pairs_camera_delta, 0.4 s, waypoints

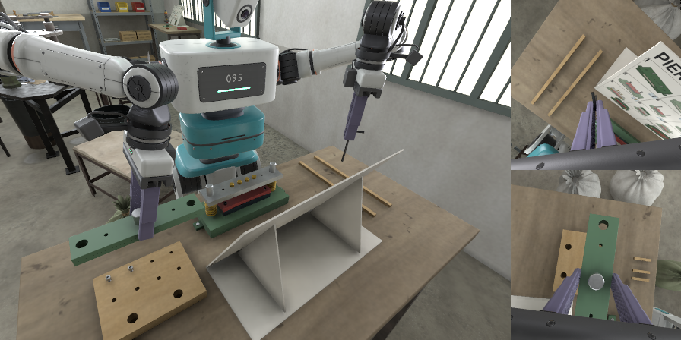R -219 99 497, -25 87 43, -56 -49 67, 56. L 244 -93 669, -4 82 57, -13 56 -82, 4. Base. Camera 539, 4 -82 -58

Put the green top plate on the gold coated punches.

R: position x=+108 y=-77 z=+97 rotation rx=+0.1 ry=-0.2 rz=+0.0 grip=-10 | L: position x=+0 y=+0 z=+1 rotation rx=-0.1 ry=+0.0 rz=+0.0 grip=-4 | base forward=+0 left=+0 turn_left=+0.0
